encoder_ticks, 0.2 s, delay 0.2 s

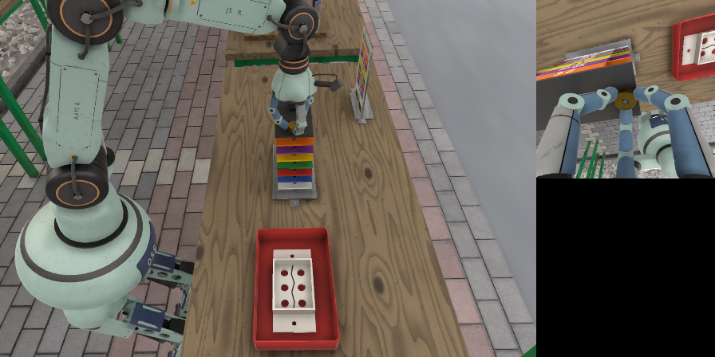R joints -19 7 94 -4 68 152, 426 137 244, 0 0 -100, -67 -75 0, 23, tips 0 -20 146, 17 10 146, -16 10 146. Torso joints 157. Base. Camera 406 -568 823, -5 68 -73, 100 1 -5
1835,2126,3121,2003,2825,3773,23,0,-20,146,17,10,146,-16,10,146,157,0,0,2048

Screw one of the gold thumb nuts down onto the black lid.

1835,2125,3123,2002,2824,3962,9,0,-13,143,10,6,142,-10,3,142,157,0,0,2048
